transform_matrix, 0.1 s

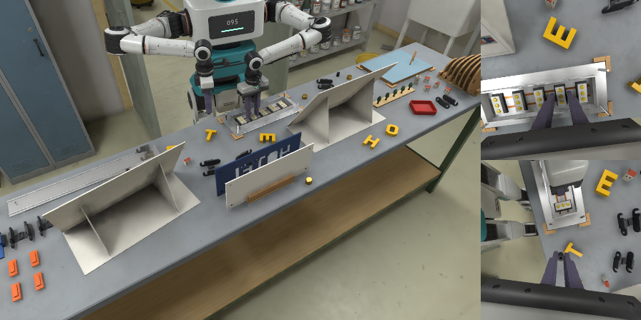R 365 -187 114, 0 0 -100, 98 -18 0, 15. L 366 9 33, 0 0 -100, 18 -98 0, 32. Base. Camera 1451 -450 940, -66 24 -71, 35 94 -1
right matrix: 0.179 0.984 0.000 0.365 0.984 -0.179 0.002 -0.187 0.002 -0.001 -1.000 0.114; gripper: 0.015
left matrix: 0.983 0.184 0.004 0.366 0.184 -0.983 0.002 0.009 0.004 -0.001 -1.000 0.033; gripper: 0.032
base: 0.000 0.000 0.000

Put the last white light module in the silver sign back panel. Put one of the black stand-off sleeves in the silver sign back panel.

right matrix: 0.179 0.984 0.000 0.364 0.984 -0.179 0.002 -0.187 0.002 -0.001 -1.000 0.114; gripper: 0.000
left matrix: 0.980 0.201 0.004 0.367 0.201 -0.980 0.002 0.010 0.004 -0.001 -1.000 0.065
